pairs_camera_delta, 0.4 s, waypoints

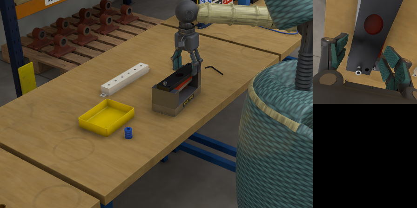R 118 -142 2036, 3 86 51, -81 -28 51, 76. Base. Camera 1051, -3 -86 -51

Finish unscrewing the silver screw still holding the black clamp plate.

position x=-47 y=+11 z=-69 rotation rx=+0.4 ry=+0.1 rz=-0.1 grip=-22 | base forward=+0 left=+0 turn_left=+0.0
